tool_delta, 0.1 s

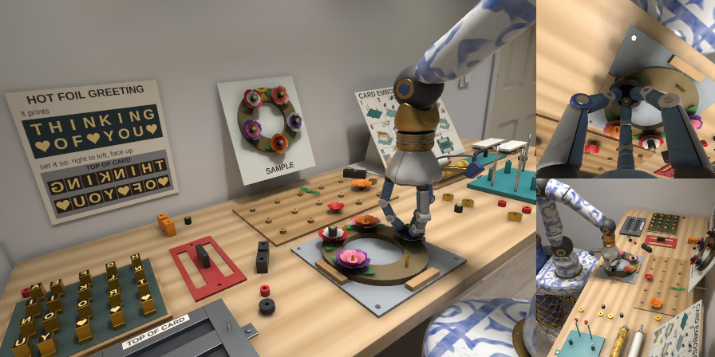R 243 291 511, 1 100 -1, -88 0 -48, 16, tips 0 -14 146, 14 8 146, -15 9 146. Base. Camera 344, -3 32 95, 100 9 0

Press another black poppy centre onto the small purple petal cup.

R499497486500500500501t500500500i499500500m501500500
